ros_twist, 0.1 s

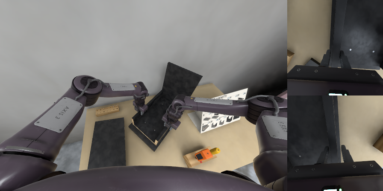R 411 -183 883, 0 0 -100, -67 -74 0, 36. L 533 24 880, -1 0 -100, -67 -74 0, 26. Base. Head 0 50. Camera 136 -3 1573, 64 0 -77, 0 -100 0

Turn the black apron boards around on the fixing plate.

right_twist: {linear: {x: 0.000, y: 0.000, z: 0.000}, angular: {x: 0.00, y: 0.00, z: 0.00}}
right_gripper: {position: 0.037}
left_twist: {linear: {x: 0.000, y: 0.003, z: 0.000}, angular: {x: 0.00, y: 0.00, z: 0.00}}
left_gripper: {position: 0.036}
cmd_vel: {linear: {x: 0.000, y: 0.000}, angular: {z: 0.00}}
head: {pan: 0.00, tilt: 0.00}
